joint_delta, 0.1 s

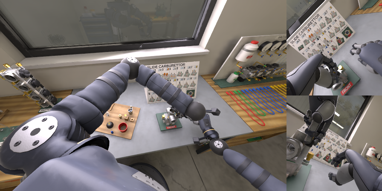R joints 46 43 -85 99 -61 -24 129, 566 -48 72, 50 51 -70, 63 34 70, 23, tips 15 28 124, 24 66 125, 6 66 126, -10 40 66, -21 39 60. L joints 87 14 -105 108 52 -98 126, 486 23 129, 0 0 -100, -87 -49 0, 14, tips 14 -32 124, 24 -61 125, 7 -61 125, -10 -40 66, -21 -39 60. Torso joints 722. Base. Head 32 48. Camera 117 42 632, 56 36 -74, 54 -84 0

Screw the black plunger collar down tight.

R499500500500499500500500t499500500i500501500m499500500r500500500l500500500 L512513484518486537465486t501493498i499502499m500504498r500500499l500500499
